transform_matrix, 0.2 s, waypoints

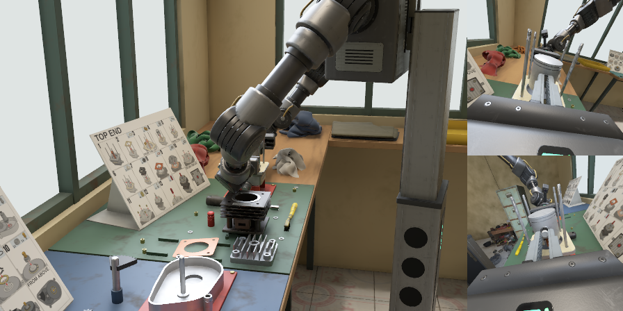R 438 -66 948, -21 98 0, 98 21 0, 13. L 416 33 950, 21 -98 0, -98 -21 0, 6. Base. Camera -261 1545 1435, 41 -87 -28, -90 -43 -1
right matrix: -0.001 0.978 -0.210 0.438 0.000 0.210 0.978 -0.066 1.000 0.001 0.000 0.948; gripper: 0.013
left matrix: 0.001 -0.979 0.205 0.416 0.000 -0.205 -0.979 0.033 1.000 0.001 -0.001 0.950; gripper: 0.006
base: 0.000 0.000 0.000

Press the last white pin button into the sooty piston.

right matrix: -0.001 0.978 -0.209 0.437 0.000 0.209 0.978 -0.065 1.000 0.001 0.000 0.948; gripper: 0.011
left matrix: 0.001 -0.979 0.205 0.416 0.000 -0.205 -0.979 0.033 1.000 0.001 0.000 0.949; gripper: 0.008
base: 0.000 0.000 0.001
